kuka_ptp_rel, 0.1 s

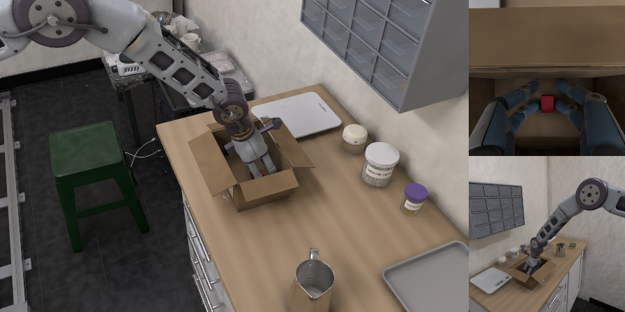R joints 5 67 71 5 21 81, 936 -66 897, 35 0 -94, -1 -100 0, 25, tips 18 -20 147, 18 21 146, -18 22 146, -18 -22 146. Torso joints 577. Camera 586 -759 1701, 27 66 -70, 93 -37 0

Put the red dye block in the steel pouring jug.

GRIP(16.1)
SET_thumb({thumb_x 0.0, thumb_y 3.1, thumb_z 0.0})
SET_index({index_x 0.0, index_y 3.4, index_z 0.0})
SET_middle({middle_x 0.0, middle_y 3.6, middle_z 0.0})
SET_ring({ring_x 0.0, ring_y -3.9, ring_z 0.1})
